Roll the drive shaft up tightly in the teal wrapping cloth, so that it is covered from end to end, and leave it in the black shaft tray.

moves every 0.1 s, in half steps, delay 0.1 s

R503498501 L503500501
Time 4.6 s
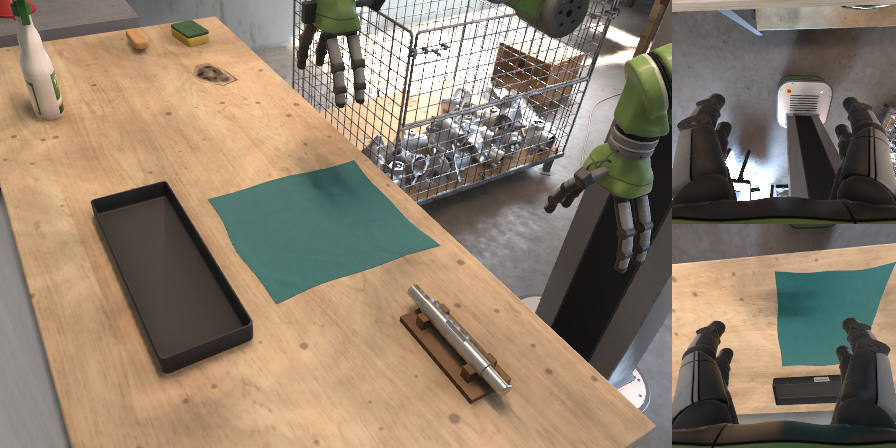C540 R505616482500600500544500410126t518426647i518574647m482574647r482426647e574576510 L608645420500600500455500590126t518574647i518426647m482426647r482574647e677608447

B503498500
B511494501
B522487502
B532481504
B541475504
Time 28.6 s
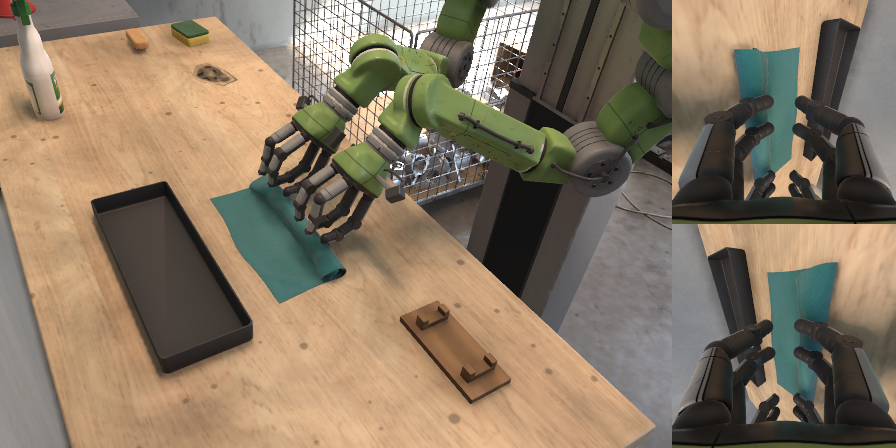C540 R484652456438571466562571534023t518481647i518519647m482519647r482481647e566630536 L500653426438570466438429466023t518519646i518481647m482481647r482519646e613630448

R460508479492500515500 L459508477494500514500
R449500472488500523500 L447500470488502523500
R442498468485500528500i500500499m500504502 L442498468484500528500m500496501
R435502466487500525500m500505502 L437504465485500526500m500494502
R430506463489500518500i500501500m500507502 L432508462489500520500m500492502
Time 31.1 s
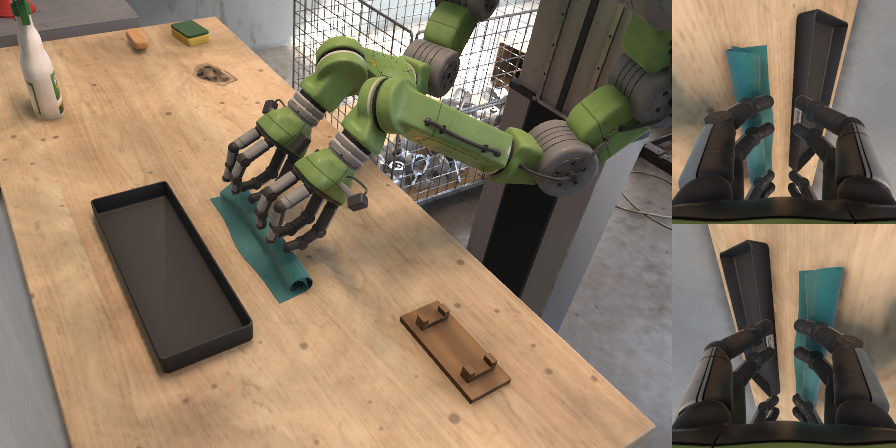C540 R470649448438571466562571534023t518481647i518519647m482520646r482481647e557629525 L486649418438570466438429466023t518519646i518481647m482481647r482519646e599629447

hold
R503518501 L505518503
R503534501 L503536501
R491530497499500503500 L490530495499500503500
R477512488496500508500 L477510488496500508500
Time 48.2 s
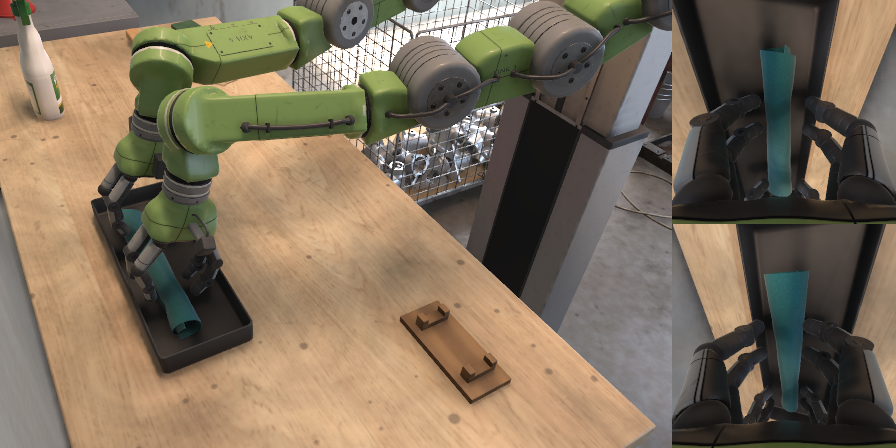C540 R434650427478597487584526548042t518471647i518529647m482529647r482471647e507588485 L450653396477597487416474452048t518531647i518467647m482468646r482531647e539588427

R531462526499500503500 L530448510
R548470542 L552454520498500501500
R564476551499500503500 L571464528497500503500
R569478554499500503500 L585474532
R572484557499500503500 L592482532499500503500
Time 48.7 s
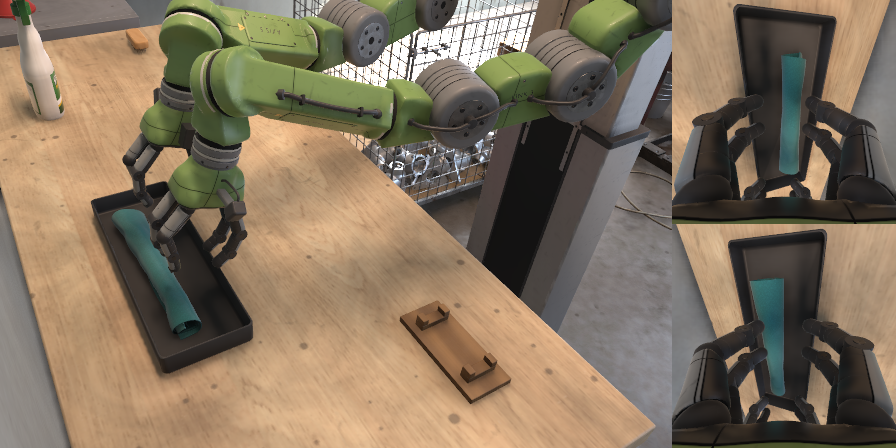C540 R444643435475596485583529547042t518471647i518529647m482529647r482471647e515599492 L461643401475596486417471453046t518531647i518469647m482469646r482531647e548597430

R570486556501500502500 L589484531499500503500
R568490557501500502500 L587488530499500503500
R564490551501500502500 L582488527498500501500
R556490546501500502500 L570490524498500501500
R541492531 L551492518
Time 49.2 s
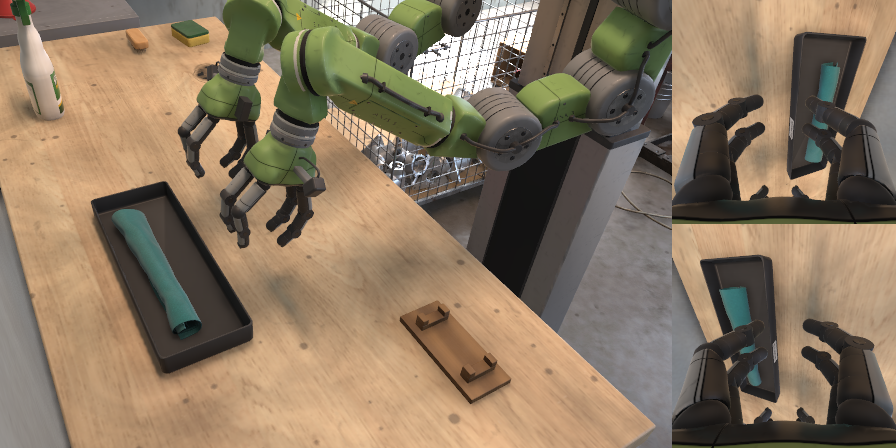C540 R462638450471594484582533546042t518471647i518529647m482529647r482471647e533612506 L484639409471594484418467454046t518531647i518469647m482469646r482531647e570612437

R520498517 L526498511
hold
R500502500
R500500500500500500500
hold
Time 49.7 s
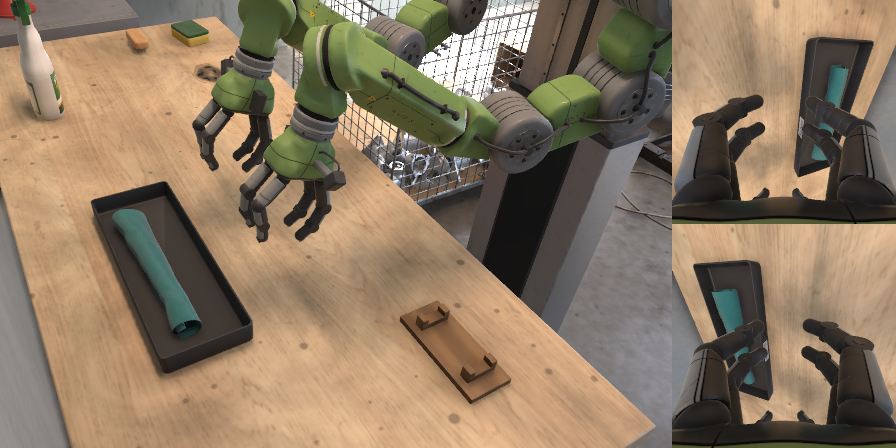C540 R464638452472595484582532547042t518471647i518529647m482529647r482471647e534613507 L487639410471595484418467454046t518531647i518469647m482469646r482531647e572613438

hold
hold
hold
R499500498 L504498501
hold
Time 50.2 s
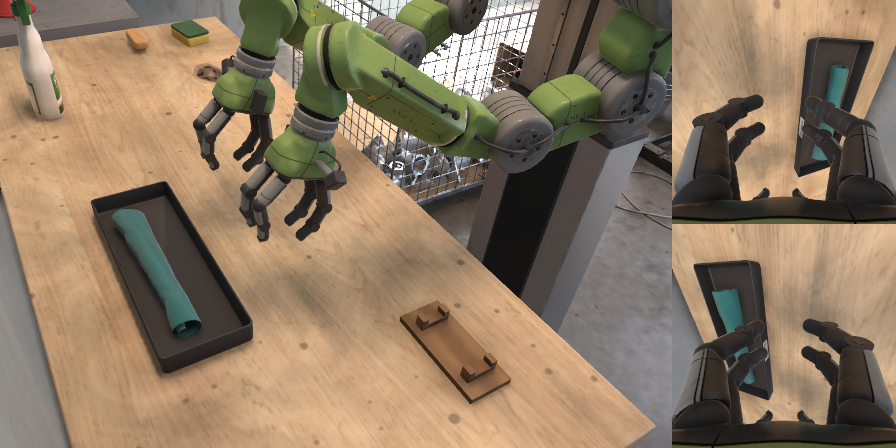C540 R464638452472594484582533547042t518471647i518529647m482529647r482471647e534613508 L487638410472595484418467454046t518531647i518469647m482469646r482531647e572613438

hold
hold
hold
hold
hold
hold
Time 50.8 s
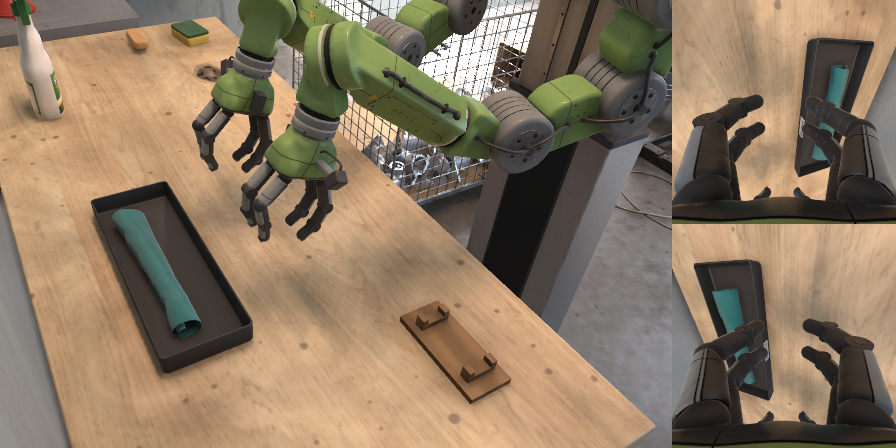C540 R464638451472595484582533547042t518471647i518529647m482529647r482471647e534613507 L488638410472595484418467454046t518531647i518469647m482469646r482531647e573613438

hold
hold
hold
hold
hold
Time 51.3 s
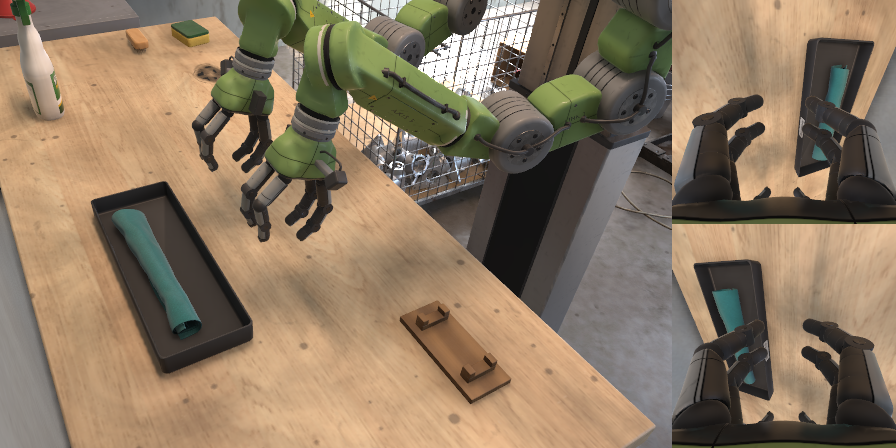C540 R464638451472595484582533547042t518471647i518529647m482529647r482471647e534613507 L487638410472595484418467454046t518531647i518469647m482469646r482531647e573613438

done
